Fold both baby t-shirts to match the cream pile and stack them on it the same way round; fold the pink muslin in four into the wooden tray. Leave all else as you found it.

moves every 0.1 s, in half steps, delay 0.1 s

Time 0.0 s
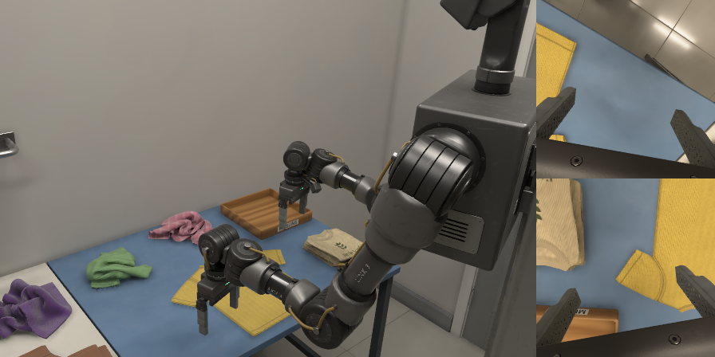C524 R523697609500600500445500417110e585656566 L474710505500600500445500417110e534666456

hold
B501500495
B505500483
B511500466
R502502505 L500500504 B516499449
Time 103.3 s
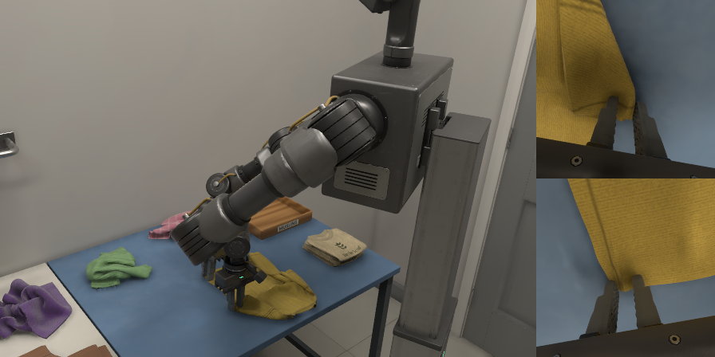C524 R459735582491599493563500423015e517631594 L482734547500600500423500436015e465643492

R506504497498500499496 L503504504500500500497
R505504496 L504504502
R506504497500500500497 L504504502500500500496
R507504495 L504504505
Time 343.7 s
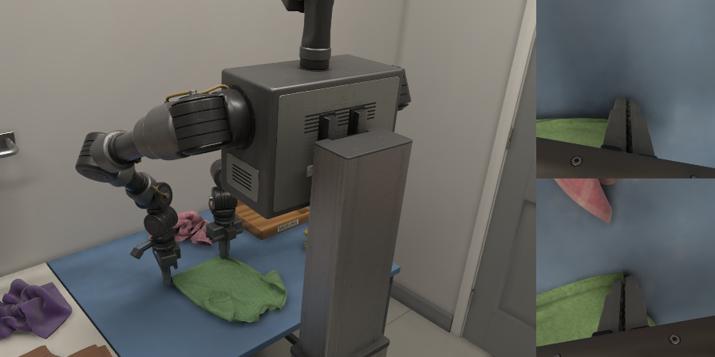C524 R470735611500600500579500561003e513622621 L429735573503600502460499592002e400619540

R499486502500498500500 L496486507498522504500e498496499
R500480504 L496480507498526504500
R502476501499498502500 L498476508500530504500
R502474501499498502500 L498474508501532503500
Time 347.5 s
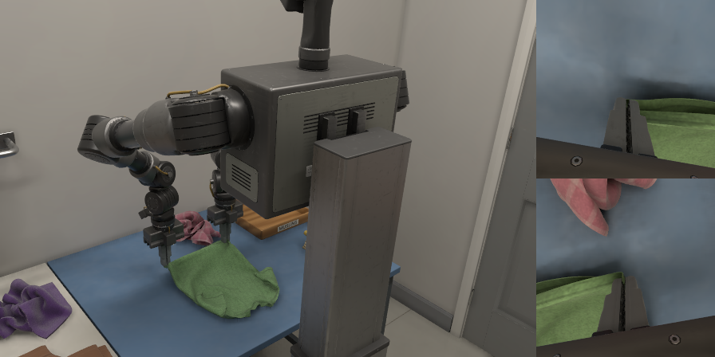C524 R470725618501600500577500563003e514615627 L427725582501600500578500562002e402613545

R495534509 L492532507
R495528509 L493530505
R496522507502498501500 L495524504
L499512502502500501500
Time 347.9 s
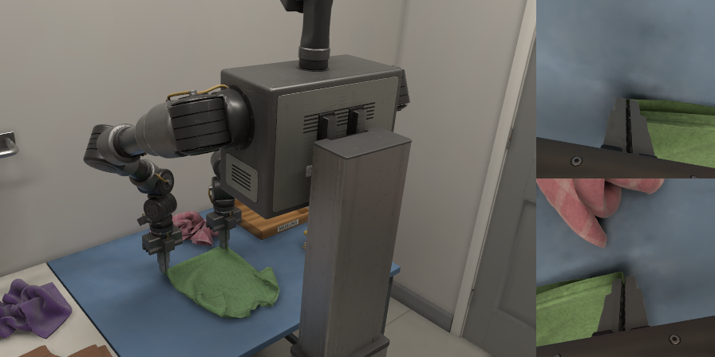C524 R469731619500600500577500563003e513619624 L426731583501600499578500563002e405618546

hold
hold
L500500500
hold
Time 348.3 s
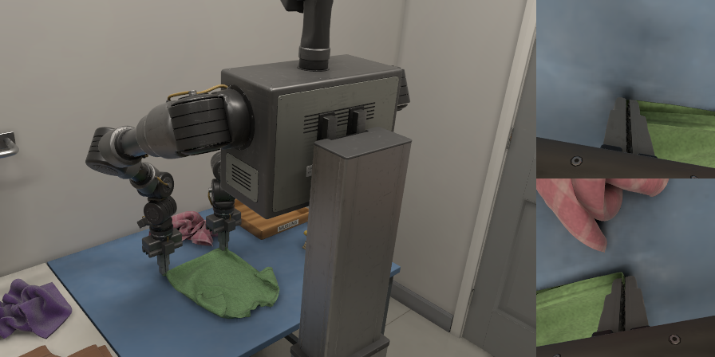C524 R469732619500600500577500564003e513620623 L425732584500600500577499563002e405618546

R500502500495502504512
R500506500490502511500
R502506501485502517523
R504502502484500519500
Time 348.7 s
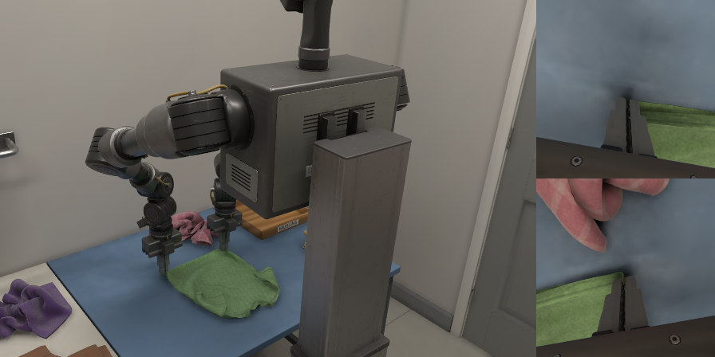C524 R469733619494600495577508563003e518621627 L425732584500600500577499563002e405618546

R506498505487500516500
R512494508
R513486509496502503500
R513478509
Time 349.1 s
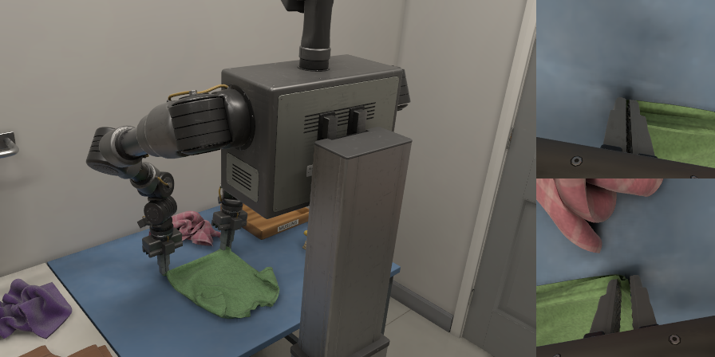C524 R471731621487599489577517562026e524620632 L425732584500600500577500563002e405618546

R514472503500504500500
R515466492501506498500
R517458475500510496500
R520450461500512496500
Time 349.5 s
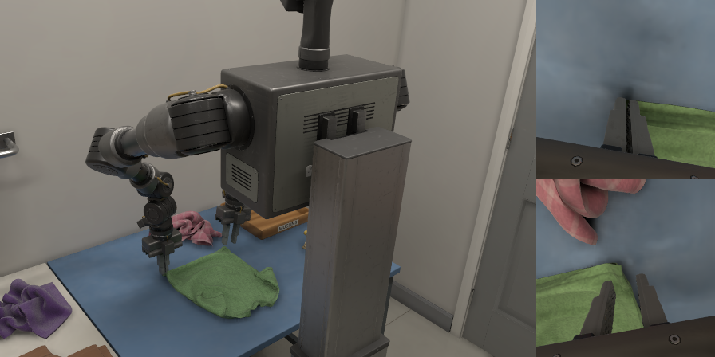C524 R473725620488599489579516559026e528616637 L425732584500600500577500563002e405618546

R524452449500512496507
R526462446502512496500
R524476440500514496500
R520492436499514497500
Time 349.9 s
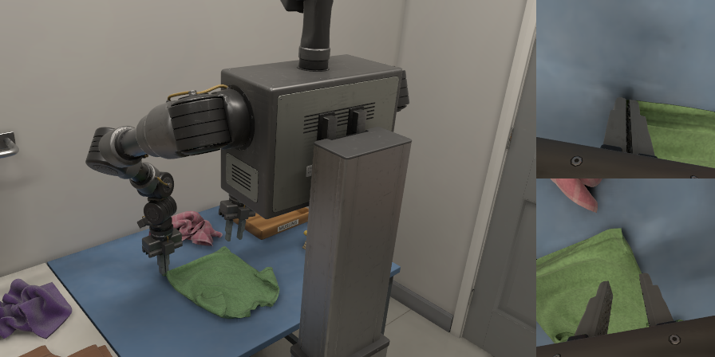C524 R478717609489599491585514551033e531613639 L425732584500600500577500563002e405618546

R510502429496514498500
R505504417496514498500
R499506405498516499500
R495506401499516497500
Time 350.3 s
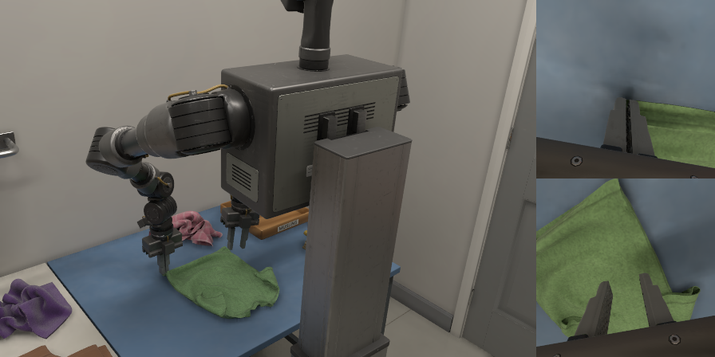C524 R480717593489599491590514542033e528618635 L425732584500600500577500563002e405618546

R493508400499514497500
R491506401498514499500
R490506405498514499500
R491506412498514499500
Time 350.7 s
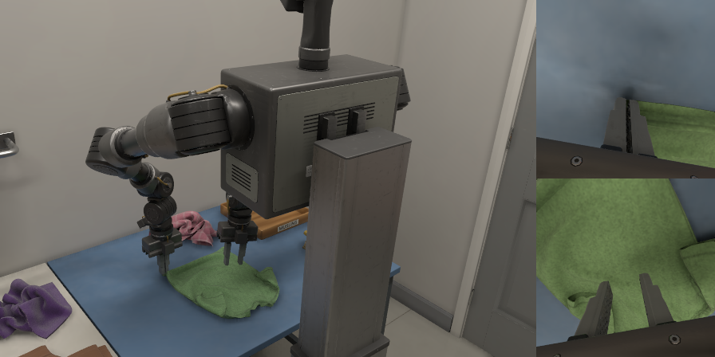C524 R478719573489599491594513532033e520626625 L425732584500600500577500563002e405618546

R491506426498512499500e463520449
R492504442498508499500
R493502461
R498502481500502500500
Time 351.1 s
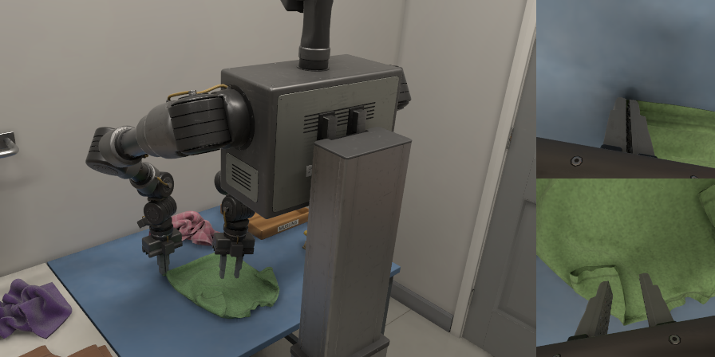C524 R476720561489599491596513526033e514629617 L425732584500600500577500563002e405618546

hold
hold
hold
R495510497503500499500
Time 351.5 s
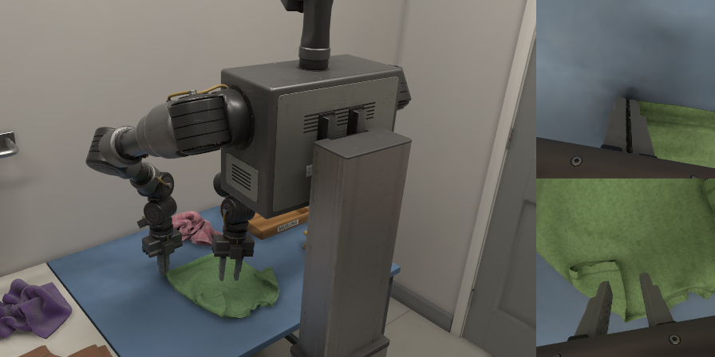C524 R476720560489599491596513526033e513629616 L425732584500600500577500563002e405618546

R490520493504502500500
R484528487506502501500
R481530488506502501500
R483532489506502501500
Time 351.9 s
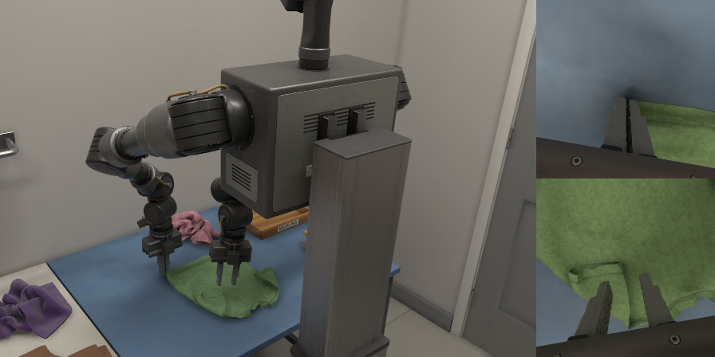C524 R473725558489599495596512525033e511632611 L425732584500600500577500563002e405618546

R487530491505502503500
R490530493
R491528495
R496524495
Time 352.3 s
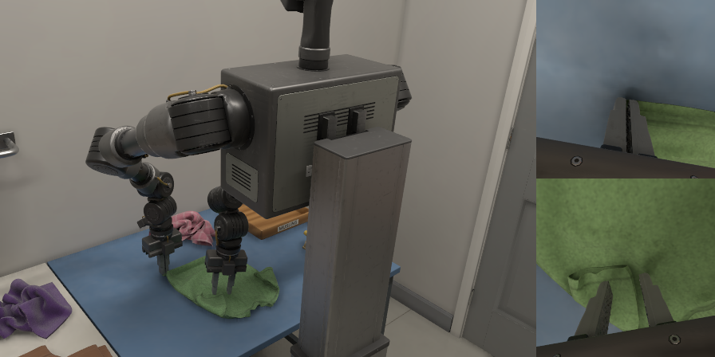C524 R471731557488599497596512525033e510635606 L425732584500600500577500563002e405618546

R497516496500500500494
R496508498
R495504497500500500493
R495502497
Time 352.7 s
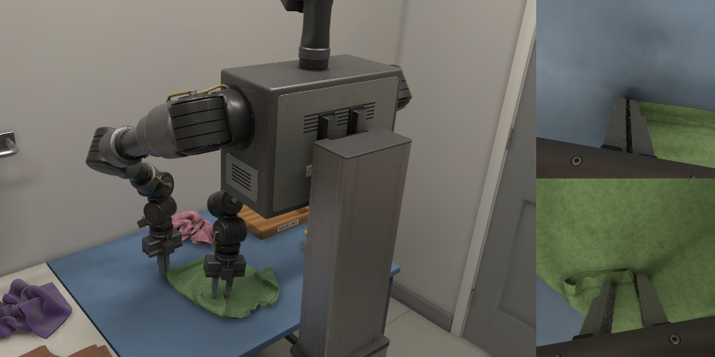C524 R470733556488599497596512525022e510636604 L425732584500600500577500563002e405618546

R495500497500500500494
R495498497
R494500499500500500496
R494500499
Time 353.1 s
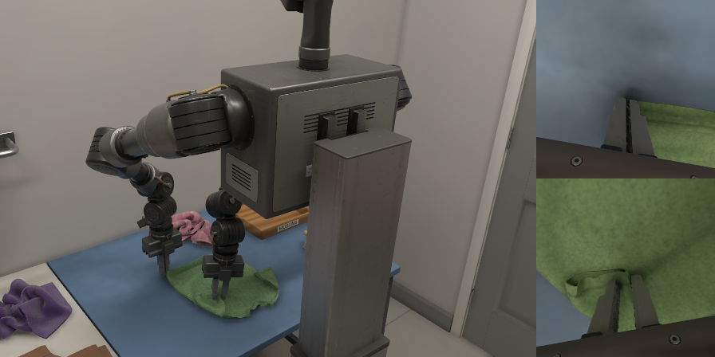C524 R469733556488599497596512525012e509636603 L425732584500600500577500563002e405618546

R494500499500500500497
R494500499
R494500499500500500495
R495500497
